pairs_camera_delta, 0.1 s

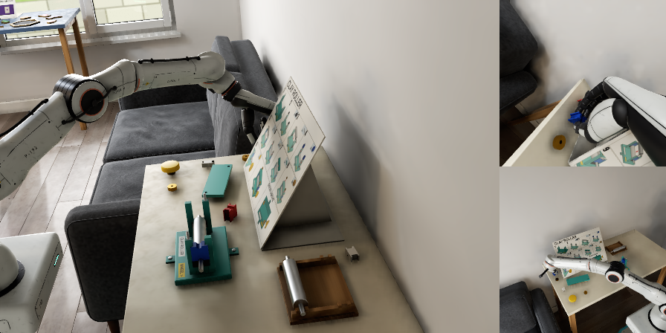R 54 -52 1641, 17 97 16, 96 -20 19, 14, tips 21 49 176, 34 83 178, 9 85 178, -14 57 86, -30 57 77. Base. Camera 730, -8 -89 -45

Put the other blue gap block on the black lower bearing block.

position x=+0 y=-1 z=+0 grip=-14 thumb thumb_x=+2 thumb_y=+13 thumb_z=-4 index index_x=-2 index_y=-8 index_z=-3 middle middle_x=+0 middle_y=-5 middle_z=-2 ring ring_x=+0 ring_y=+1 ring_z=-4 little little_x=+0 little_y=+1 little_z=-3 | base forward=+0 left=+0 turn_left=+0.0
